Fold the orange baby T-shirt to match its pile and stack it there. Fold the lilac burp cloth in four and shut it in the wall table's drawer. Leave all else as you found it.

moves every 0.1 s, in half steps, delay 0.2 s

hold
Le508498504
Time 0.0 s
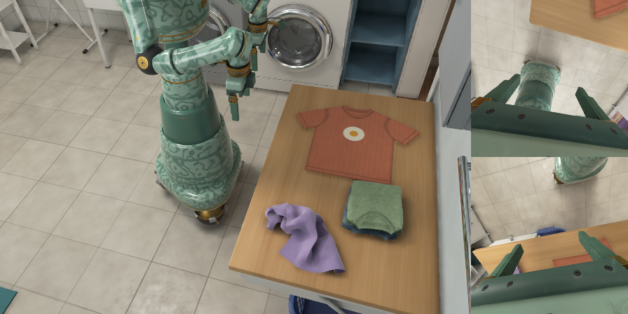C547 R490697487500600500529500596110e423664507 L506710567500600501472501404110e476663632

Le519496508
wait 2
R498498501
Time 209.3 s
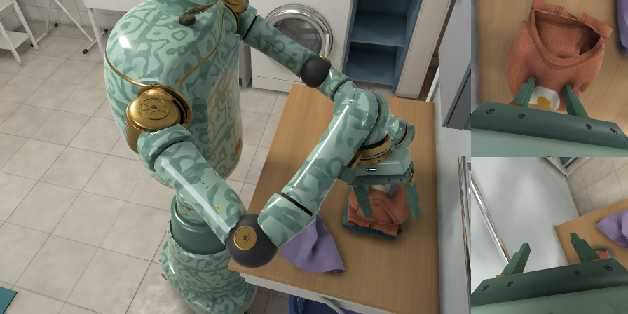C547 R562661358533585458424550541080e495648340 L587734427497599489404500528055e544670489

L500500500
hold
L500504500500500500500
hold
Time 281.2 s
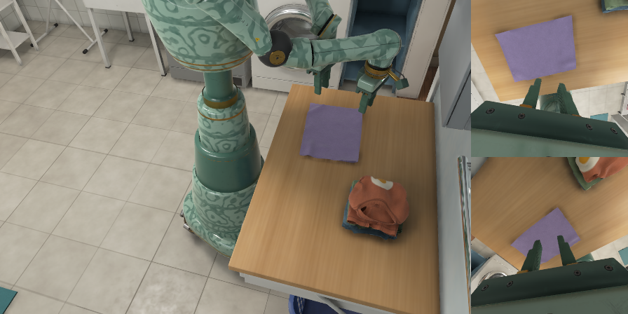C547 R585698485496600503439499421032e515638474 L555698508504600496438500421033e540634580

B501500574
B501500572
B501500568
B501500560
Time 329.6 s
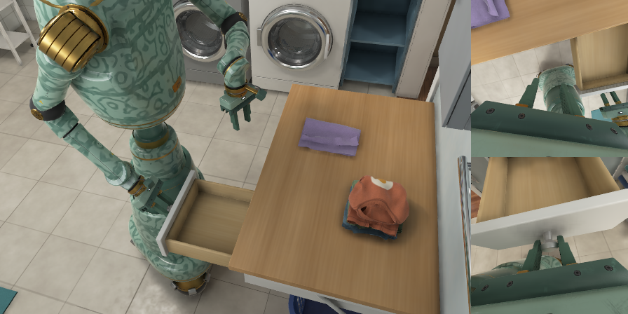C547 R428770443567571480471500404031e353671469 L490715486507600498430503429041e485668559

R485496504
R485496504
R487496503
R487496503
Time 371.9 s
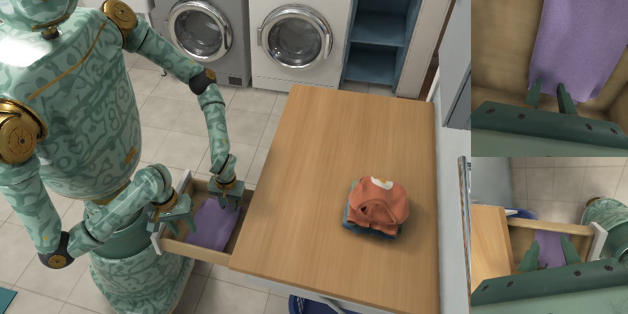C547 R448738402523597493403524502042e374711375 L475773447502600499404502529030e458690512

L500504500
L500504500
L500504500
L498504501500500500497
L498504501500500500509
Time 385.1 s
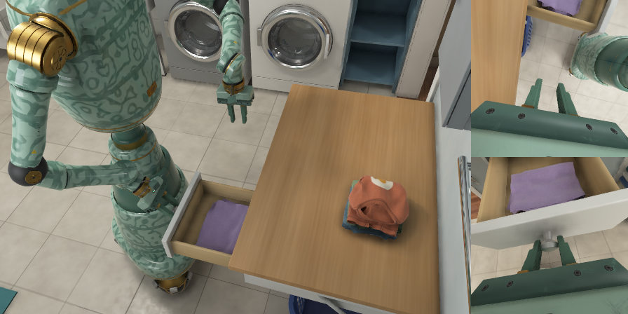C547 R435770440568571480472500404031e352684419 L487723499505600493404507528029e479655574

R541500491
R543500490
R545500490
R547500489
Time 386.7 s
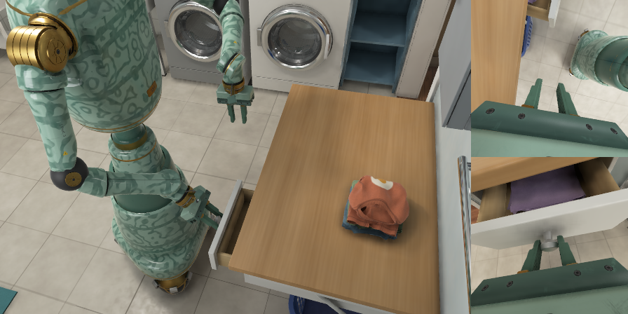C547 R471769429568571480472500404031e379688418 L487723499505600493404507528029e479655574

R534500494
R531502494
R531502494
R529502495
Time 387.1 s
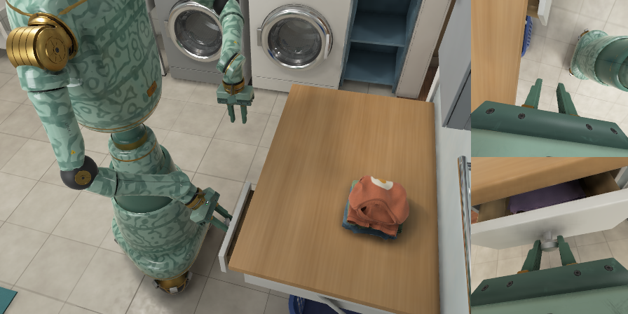C547 R478769427568571480472500404031e385688419 L487723499505600493404507528029e479655574

R526502495
R525502496
R523502497
R519502498
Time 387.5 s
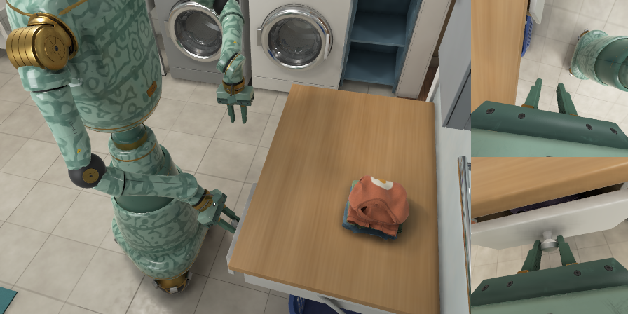C547 R484769425568571480472500404031e390688419 L487723499505600493404507528029e479655574

hold
hold
hold
hold
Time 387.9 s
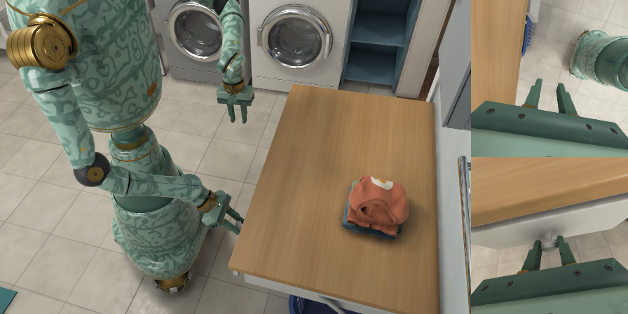C547 R486769424568571480472500404031e392688420 L487723499505600493404507528029e479655574

R504502502
R508502501
R510502500
R508502501
R508502501
R510502500
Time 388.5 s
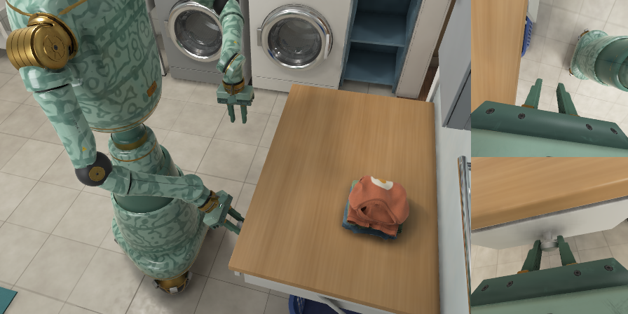C547 R487769424568571480472500404031e393687420 L487723499505600493404507528029e479655574

R511502501
R510502500
R510502500
R510502500
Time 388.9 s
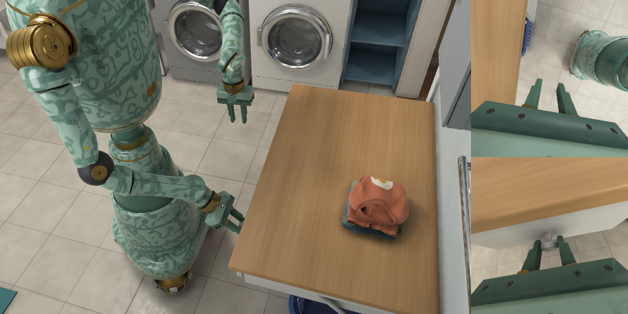C547 R489769423568571480472500404031e395687421 L487723499505600493404507528029e479655574

R510502500
R508502501
R510502500
R510502500
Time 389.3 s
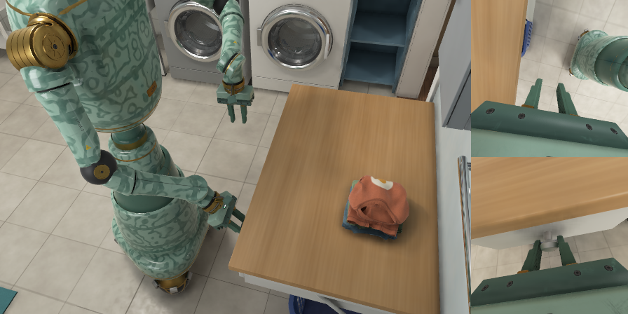C547 R491769423568571480472500404031e396687421 L487723499505600493404507528029e479655574

R513502500
R500500500
R501500502
hold
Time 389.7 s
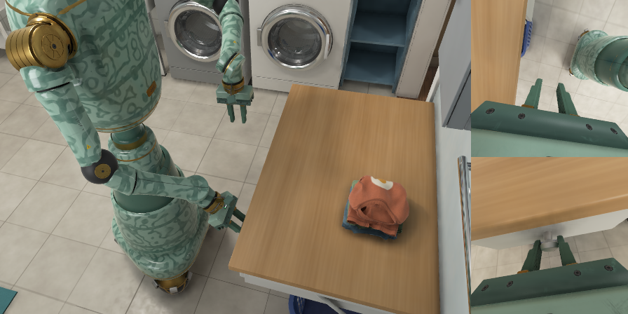C547 R491769423568571480472500404031e396687421 L486723499505600493404507528029e479655574

hold
hold
hold
R500500500
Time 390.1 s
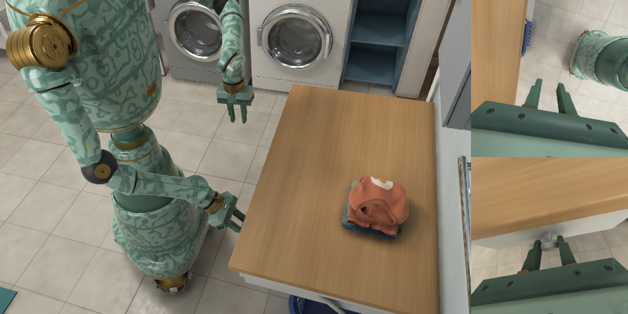C547 R491769423568571480472500404031e396687421 L487723499505600493404507528029e479655574

hold
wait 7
R500500500500500500529
hold
hold
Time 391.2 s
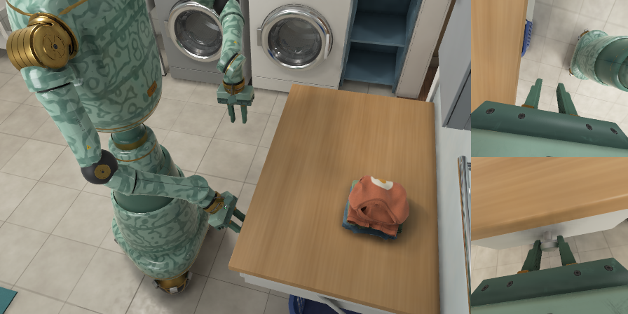C547 R491769423568571480472500404031e396687421 L487723499505600493404507528029e479655574

hold
hold
hold
R488488507 L498496504
R474476515500500500503 L498492507500500500503
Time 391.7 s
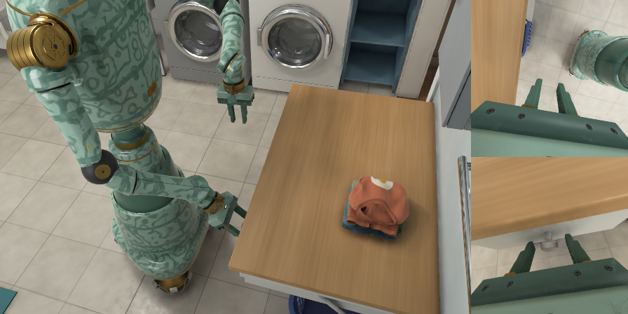C547 R491769423568571480472500404060e396687421 L487723499505600493404507528029e479655574

R462466517 L497490510
R458460515500500500510 L497488512500500500517
R453454514 L498486517
R448448515501500502512 L496484518500500500520
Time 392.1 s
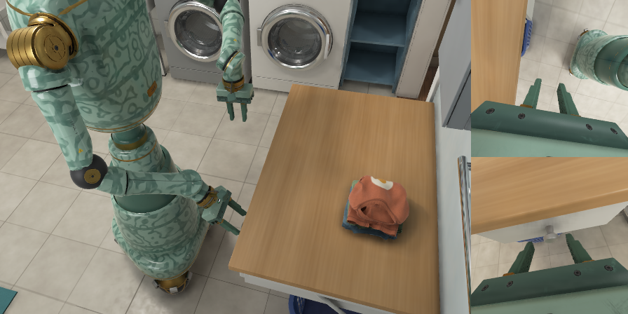C547 R484763426568571480472500404073e388686416 L486721501505600493404507528049e479654576

R443442514501500504500 L495482519
R440440511502500506510 L496482521500500500517
R442440507502500506500 L498482520
R445442505502500506509 L496482518500500500513
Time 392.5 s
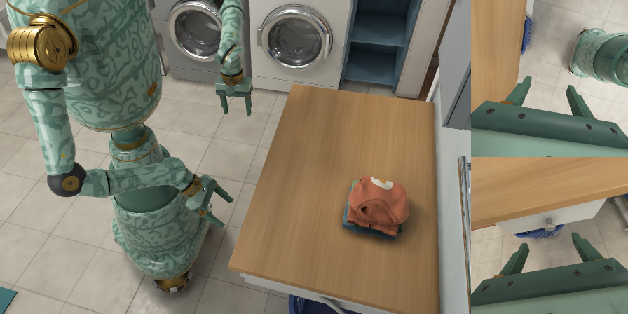C547 R472751428566573481472500404095e377683407 L486717505505600493404507528087e480652580

R451446502502500506500e474468460 L497484515
R457450500501500504506 L498486517500500500510
R466458499501500504500 L498488514
R470466498 L499490511
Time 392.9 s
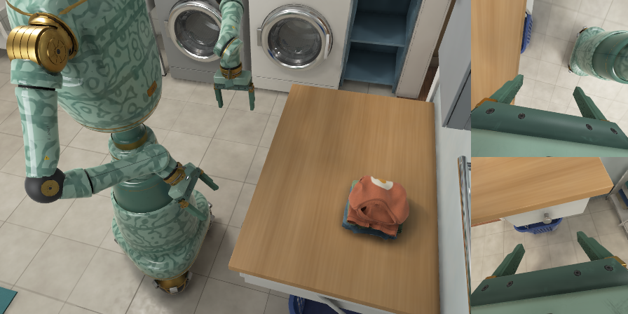C547 R462739429563575482472500404110e370676399 L485714509505600493404507528110e480650584

R483480498 L498494507
hold
hold
hold
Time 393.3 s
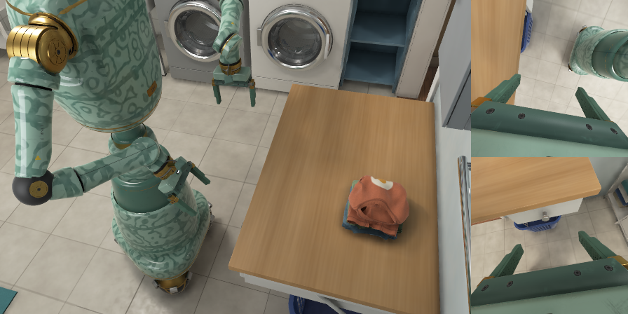C547 R458735429562576482472500404110e368673396 L485713510505600493404507528110e480649586

hold
L500498500
hold
R500498500
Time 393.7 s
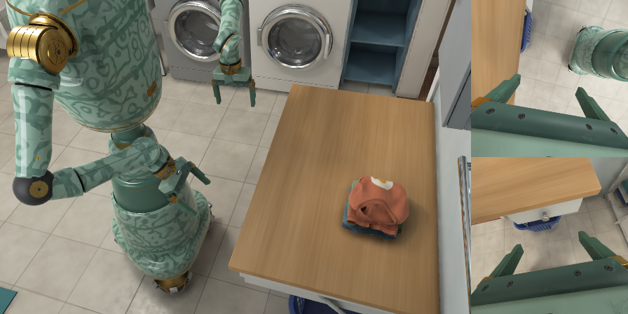C547 R458735429562576482472500404110e368674396 L485713510505600493404507528110e480649586

hold
hold
hold
hold
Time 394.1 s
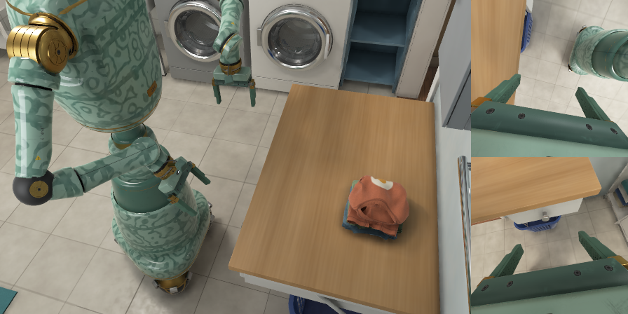C547 R458735429562576482472500404110e368674396 L485713510505600493404507528110e480649586

done
